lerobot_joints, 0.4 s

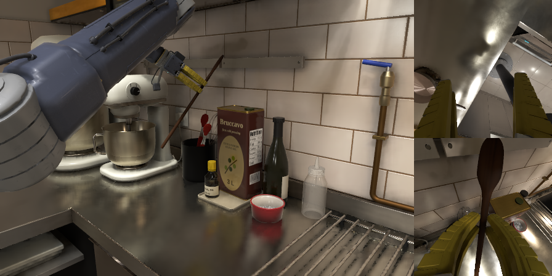R joints 121 16 -133 66 -135 108 -109, 797 -348 370, 33 -73 -60, -91 -42 2, 12. L joints 115 54 -94 132 -105 113 -142, 400 250 283, 0 0 -100, -4 -100 0, 110. Camera -278 -540 453, 96 16 -24, 16 -99 -1
{"right_j1.pos": 120.7, "right_j2.pos": 16.2, "right_j3.pos": -132.9, "right_j4.pos": 66.1, "right_j5.pos": -134.9, "right_j6.pos": 107.6, "right_j7.pos": -109.2, "right_grip.pos": 11, "left_j1.pos": 115.4, "left_j2.pos": 54.3, "left_j3.pos": -94.1, "left_j4.pos": 132.2, "left_j5.pos": -104.7, "left_j6.pos": 112.9, "left_j7.pos": -141.7, "left_grip.pos": 100}

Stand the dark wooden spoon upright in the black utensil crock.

{"right_j1.pos": 116.9, "right_j2.pos": 10.7, "right_j3.pos": -133.2, "right_j4.pos": 54.5, "right_j5.pos": -144.0, "right_j6.pos": 96.1, "right_j7.pos": -112.2, "right_grip.pos": 8, "left_j1.pos": 115.4, "left_j2.pos": 54.4, "left_j3.pos": -94.0, "left_j4.pos": 132.2, "left_j5.pos": -104.7, "left_j6.pos": 112.9, "left_j7.pos": -141.7, "left_grip.pos": 100}
